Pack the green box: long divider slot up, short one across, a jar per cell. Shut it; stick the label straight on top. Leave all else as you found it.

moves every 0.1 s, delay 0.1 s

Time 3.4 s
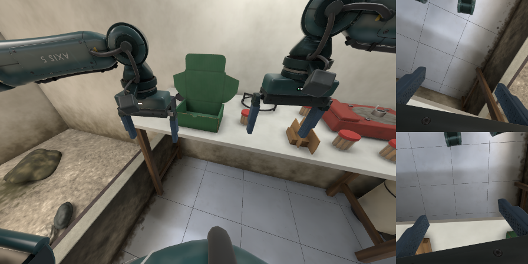C538 R548554313500600500401500513110e609510271 L470563320501600500401501512110e399520296 E507537

hold
E490499
E465498
E433496
E410495
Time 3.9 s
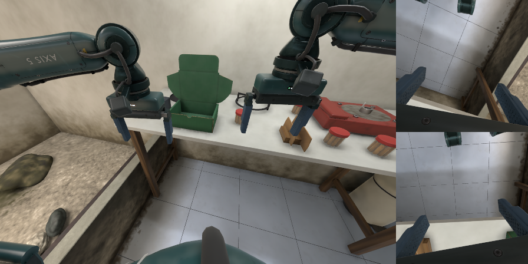C537 R541554316500600500400500506110e605510279 L463563317501600500400501505110e394520289 E503537

E407494
E428496
hold
hold
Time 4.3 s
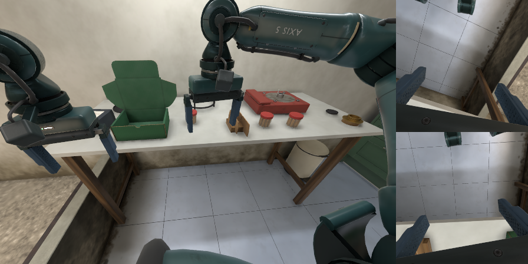C536 R508555325500600500404500471110e580510312 L434564299501600501405501470110e379520248 E483536

hold
hold
hold
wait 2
R490506508505498502460 L498499497502490498460
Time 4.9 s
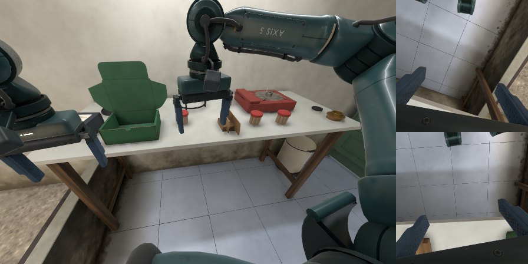C536 R504555325500600500406500467110e577510315 L432564296501600501406501466110e378520243 E481536

R479512516510496504460 L496498495505480495460
R467517523514495506460 L494496493507473494460
R460520528518493508460 L493496493507470493460
R458521531520493509460e481504507 L492496493507469493460
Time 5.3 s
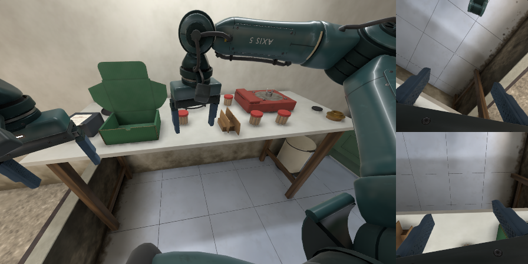C536 R496559331494599512407499463088e573512317 L430563294505600507417508445092e375522237 E481536

R460520530519493509460 L492496493508468493460e491504471
R467516524516494508460 L492495492508468493460e493503471
R475512517512495506467 L492495492507468493463
R486507509507497504500 L491496493507468493500
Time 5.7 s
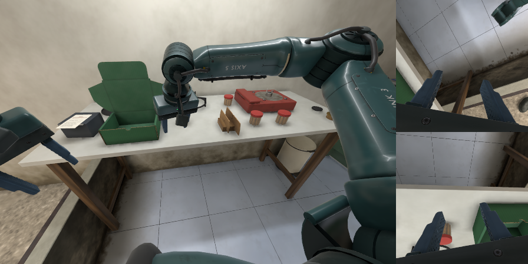C536 R480567343481591536411500454052e565514320 L427561291509597522452524415056e372524225 E481536

L491495493508469493500
L491495492508469493500
L491495492507469493500
L491496494506472493500
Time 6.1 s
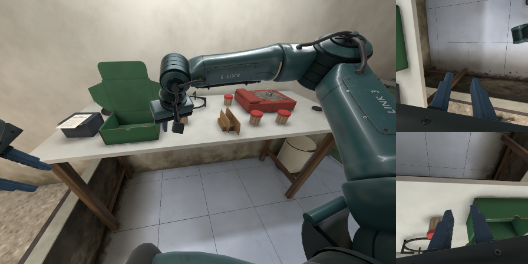C536 R477569345477588541413500451028e563515321 L423559288505593536498537407028e370527215 E481536

L493497495505477495500
L496499497503487497500
hold
hold
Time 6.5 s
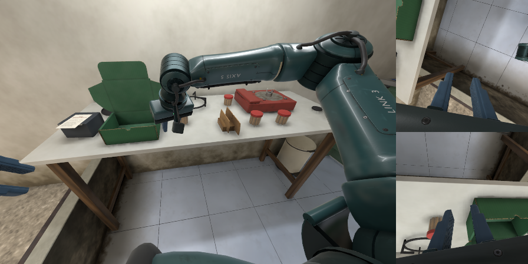C536 R477569345477588541413500451028e563515321 L420558286499590544530542414028e369529210 E481536

hold
B503498496
B510494484
B520487467
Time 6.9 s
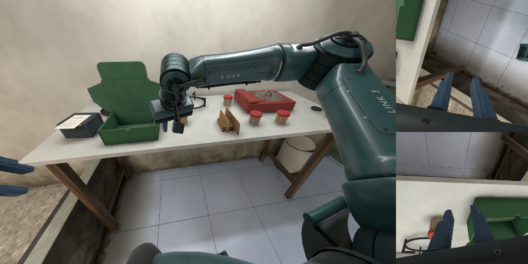C536 R477569345477588541413500451028e563515321 L420558286500590544531542415028e369530209 E481536

B529480450
B536475438
B540473432
B540473433
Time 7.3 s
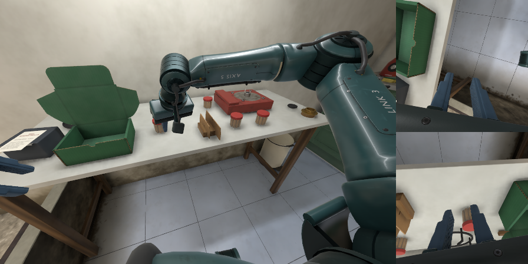C536 R477569345477588541413500451028e560515320 L420558286499590544530542414028e369529204 E481536

B537474437
B531479448
L500499498 B522485462
B512492478
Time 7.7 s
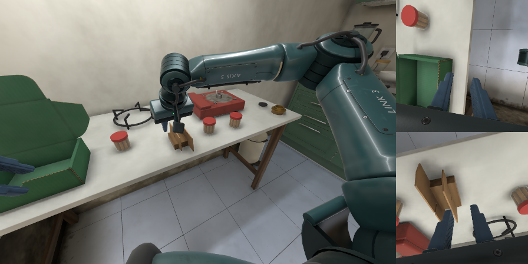C536 R476569345477588541413499451028e561515320 L420558286499590544530542414028e369529207 E481536

hold
hold
hold
R500500501
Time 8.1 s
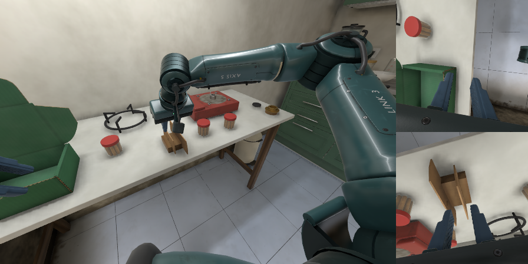C536 R477569345477588541413500451028e564515321 L420558285499590544530542414028e369529211 E481536

hold
hold
hold
R499509503
R497518506
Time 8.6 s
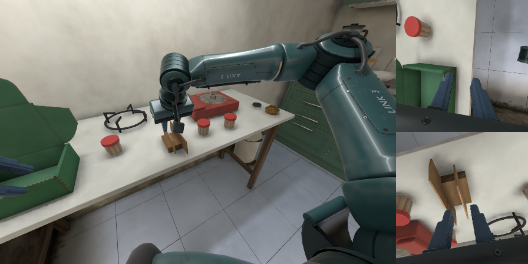C536 R476569345477588541413500451028e563515321 L420558285499590544530542414028e369529210 E481536

R495525509
R495528510
R495527511
R495523510
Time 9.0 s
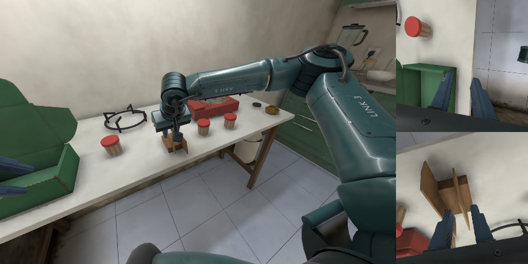C536 R475580349477588541413500451028e561519323 L420558285499590544530542414028e369529210 E481536

R495519509
R496515507
R497509504
hold
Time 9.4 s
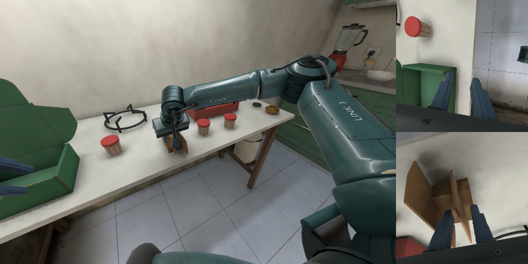C536 R473587352477588541413500451028e558524325 L420558285499590544530542414028e369529210 E481536

hold
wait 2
R500500500500500500472
hold
hold
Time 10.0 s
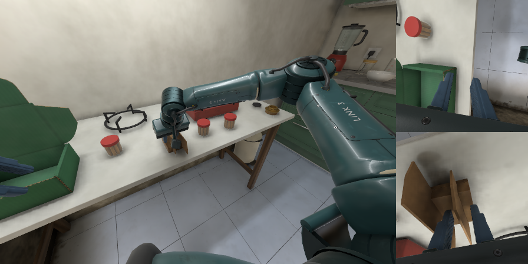C536 R473588352477588541413500451024e558524325 L420558285499590544530542414028e369529210 E481536

hold
hold
hold
R500498500
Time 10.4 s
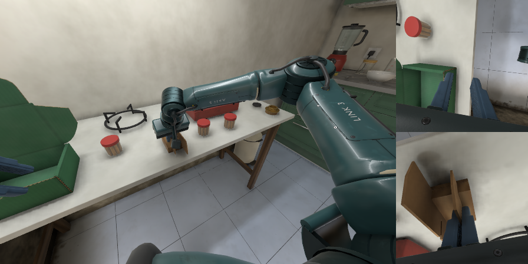C536 R473588352477588541413500451003e558524325 L420558285499590544530542414028e369529210 E481536

R500489500
R500477500
R501464500
R501456500e502479492
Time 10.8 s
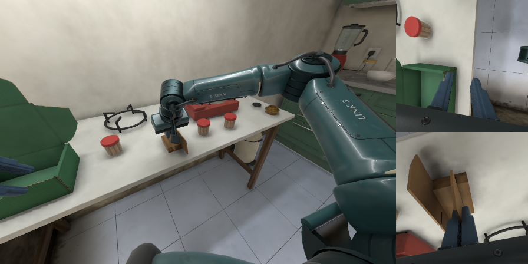C536 R473581352477588541413500451003e558522325 L420558285499590544530542414028e369529210 E481536

R500451500
R503450499 L502500501500499500500
R518461498500502500500 L511501509501493497500
R536476496500504500500 L522502518503486494500
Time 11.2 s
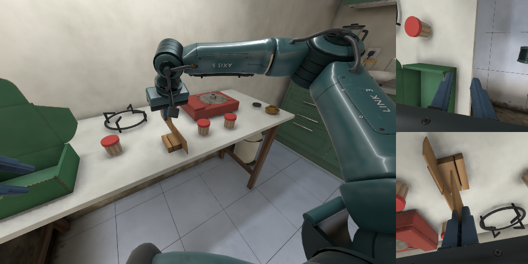C536 R474561352477588541413500452002e560514321 L421558286499590544532542415028e369529211 E481536

R548492495500506500500 L533503526505479492500
R552502495500507499500 L540504531505475491500
R554507495500507499500e545506486 L543504534505473489500e525468557
R554507494500507499500e546508483 L544504535506472489500
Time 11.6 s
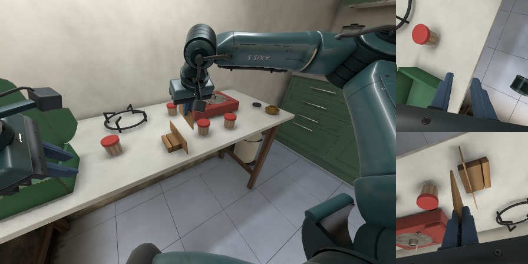C536 R494558350481588543409500459002e576513317 L435559298495587549562541433028e373520227 E481536

R554506493499507500500e545512481 L544504534507472489500
R554507494499507500500e544516479 L544504534507472488500
R554507494500507500500 L543504534506472488500
R554506494500507499500 L542504534506472489500
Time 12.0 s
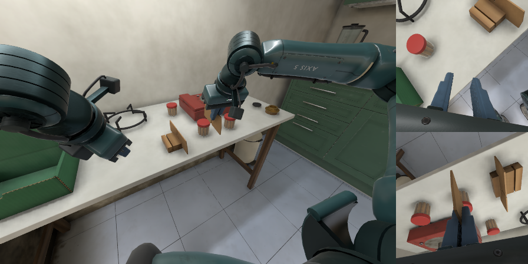C536 R517561347485588545405499469002e596518309 L454561312489584553589533467028e389509251 E481536

R553506494500507499500 L543504534506472489500
R549506495500507499500 L543504534507471489500
R538504496500505500500 L543504534507472489500e556499532
R527503497499503500500 L542505534506472489500e557503527
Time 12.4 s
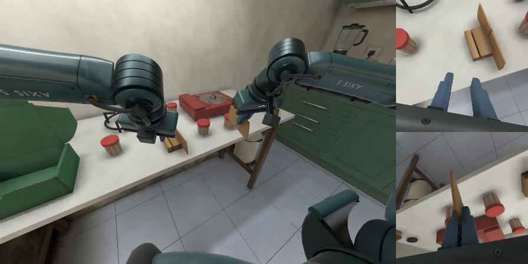C536 R538563345490588546402500478002e612529298 L472563327480582553598519509028e410507270 E481536

R514502498 L541507533506473489500
R504501499500501499500 L538512530506475490500
L526518520504483493500
L513522510502491496500
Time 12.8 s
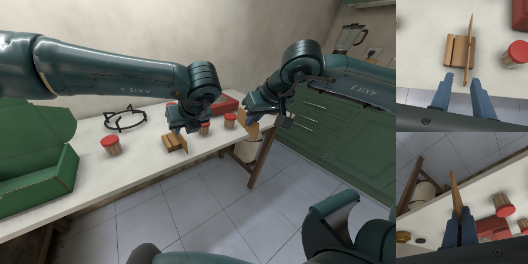C536 R543564344491588546402500480002e616533293 L489567339472582550589503545028e434510280 E481536

L503515504
hold
hold
hold
hold
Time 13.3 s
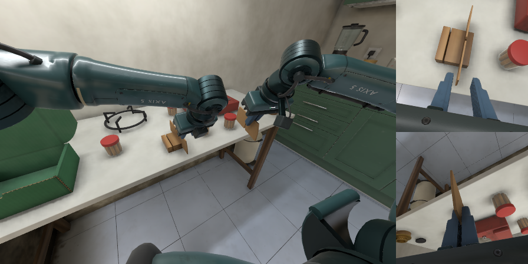C536 R543564344491588546402500480002e616533294 L491572341472582550587500549028e439514283 E481536

hold
L499500500
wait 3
L497508503
L493517507
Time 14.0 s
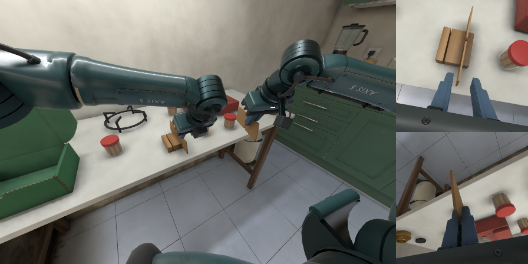C536 R543564344491588546402500480002e616533294 L490572341472582550587500549028e439514283 E481536

L492522510
L493521511
L494519511
L495515509
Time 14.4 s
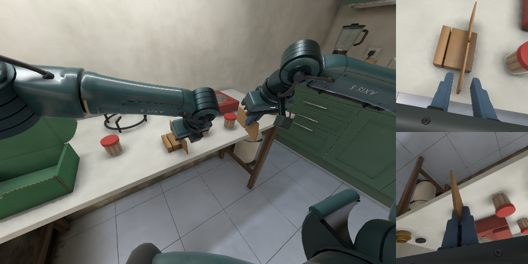C536 R543564344491588546402500480002e616533294 L487580345472582550587500549028e438518285 E481536

L496509505
hold
hold
hold
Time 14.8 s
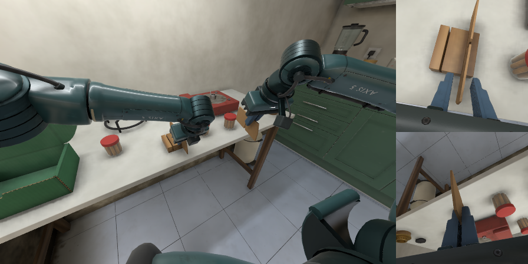C536 R543564344491588546402500480002e616533294 L486584347472582550587500549028e437521286 E481536

hold
L500500500500499500472
hold
hold
hold
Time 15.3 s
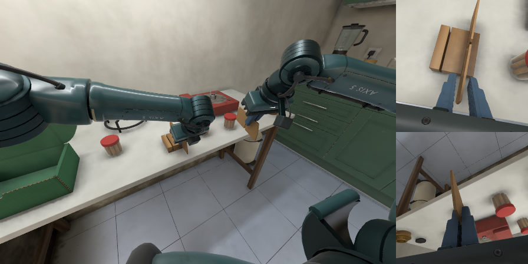C536 R543564344491588546402500480002e616533294 L486584347471582549587500550015e437521286 E481536

hold
hold
L500498500
L500488500
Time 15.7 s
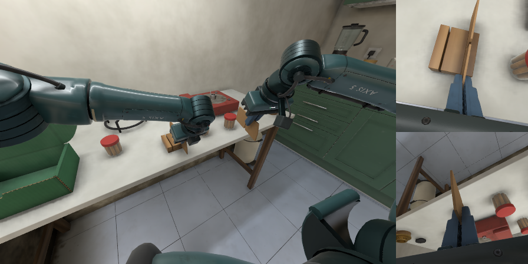C536 R543564344491588546402500480002e616533294 L486584347471582549587500550002e437521286 E481536

L500476501
L500464501
L499458500500501500500
L494460496500507500500
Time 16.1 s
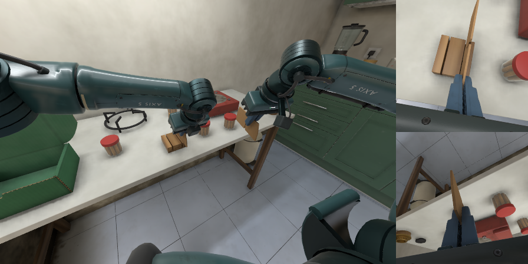C536 R543564344491588546402500480002e616533293 L486573347472582549587500550002e437517284 E481536

L486469493500514500500
L479482490500521500500
L476494488500525500500
L476500486500527500500e445503480
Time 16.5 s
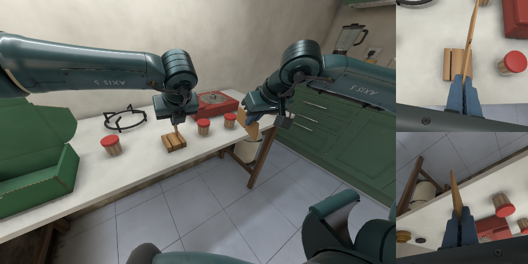C536 R543564344491588546402500480002e616533294 L479562344484582555596500528002e425511279 E481536

L476500485499528500500e447507477
L475500485499528500500e449511475
L474500485499528499500
L475500484500527499500
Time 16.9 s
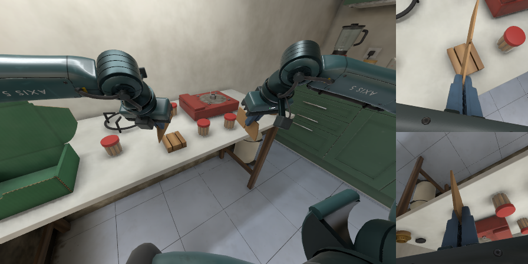C536 R543564344491588546402500480002e616533293 L469562338507582557599500487002e403514269 E481536

L475500484500527500500
L475499484500528500500
L474499483499528500500
L474499483499528500500
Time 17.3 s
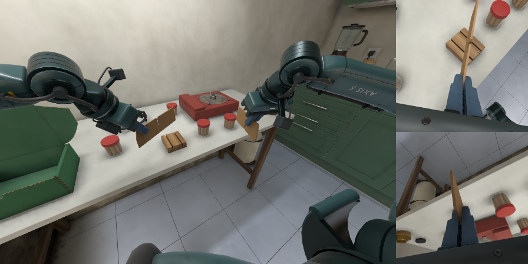C536 R543564344491588546402500480002e616533293 L458561331529582550586500450002e386522257 E481536

L474499483500528501500
L474500483500528501500
L473500482500528500500
L473499482500528500500
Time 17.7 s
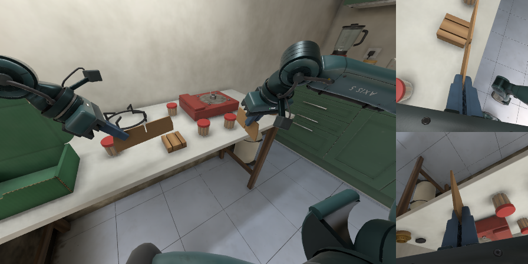C536 R543564344491588546402500480002e616533293 L447561323546582534560500420002e377531247 E481536

L473499482500527500500
L476500484499524500500
L481500487499520500500
L489499493500512501500
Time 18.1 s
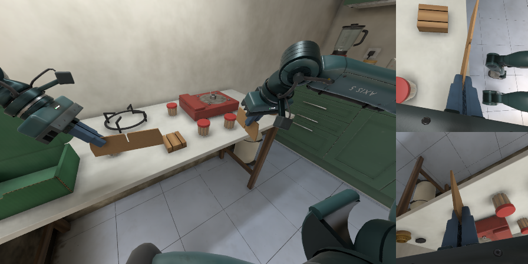C536 R543564344491588546402500480002e616533293 L436561316556582515527500404002e374537243 E481536

hold
hold
L500501500500500500500
hold
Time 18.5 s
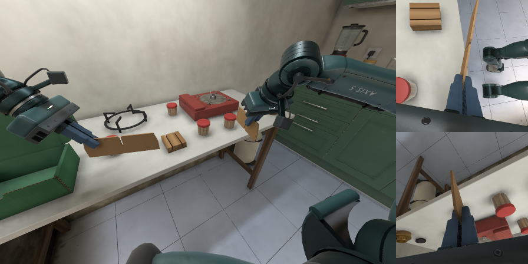C536 R543564344491588546402500480002e616533293 L434561315556582511520500402002e374537243 E481536

L500500500
B501504504
B505509511
B509516520
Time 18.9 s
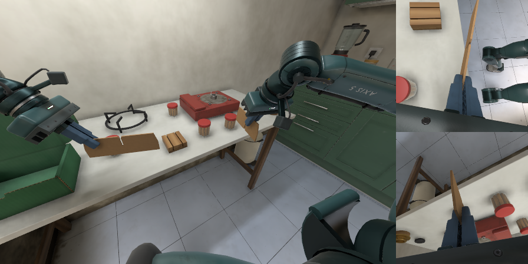C536 R543564344491588546402500480002e617533293 L434561315556582511520500402002e374537243 E481536

B513522527
B515528533
B517532537
B519535541
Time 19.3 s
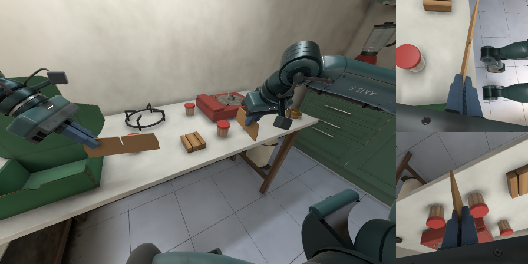C536 R543564344491588546402500480002e619533291 L434561315556582511520500402002e376537244 E481536

B519536542
B519536543
B519535542
B518532539
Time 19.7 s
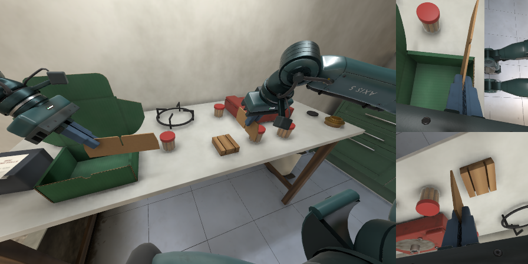C536 R543564344491588546402500480002e619533291 L434561315556582511520500402002e376537245 E481536

B515528534
B512523528
B509517521
B507511513
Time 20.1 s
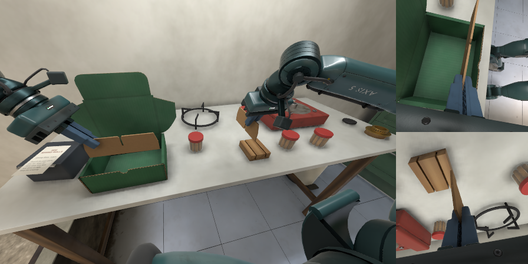C536 R543564344491588546402501480002e618533293 L434561315556582511520500402002e375537244 E481536

B503505506
hold
hold
hold
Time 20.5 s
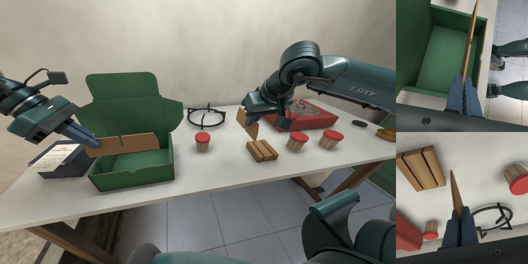C536 R543564344491588546402500480002e616533294 L434561315556582511520500402002e374537243 E481536

hold
hold
hold
L503501511
R498500499 L506503522500500499500
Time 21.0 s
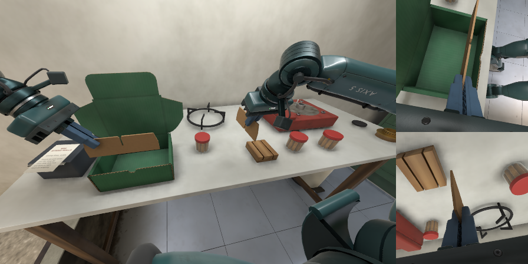C536 R543564344491588546402500480002e616533294 L434561315556582511520500402002e374537243 E481536

R489499495498500500500 L506511524
R477498489495500499500 L504520518
R463496483493500498500 L502528510
R454495479491500498500 L501533504
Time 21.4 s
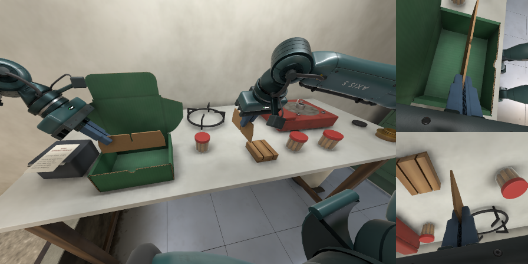C536 R537563341492590542402500480002e613530297 L436567324557581511520500402002e377539250 E481536

R449495476490500498500e456466528 L500535500
R448495476490500499500e452468524 L500535499
R448495476490500499500e450473521 L500530499
R448494475490499499500e448478519 L500522499
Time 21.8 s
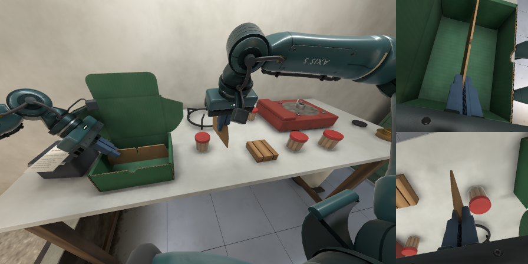C536 R515561331495596529402500480002e595516308 L437581325557581511520500402002e376545250 E481536

R448494475490499499500e447481515 L500511500
R448495475490500499500e446484512 L500504500
R449495476490500498500e445488509
R449495478491500499500e446492505
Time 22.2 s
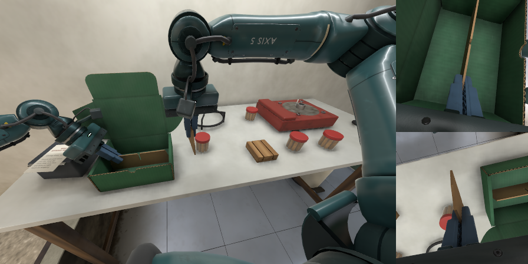C536 R493559321497599515402500480002e572507315 L437586324557581512520500402002e376548249 E481536

R447499483496500500500e447494501
R447503489502500501500e449495498
R451508498509500503500e454495495
R456513507515500504500e461495492
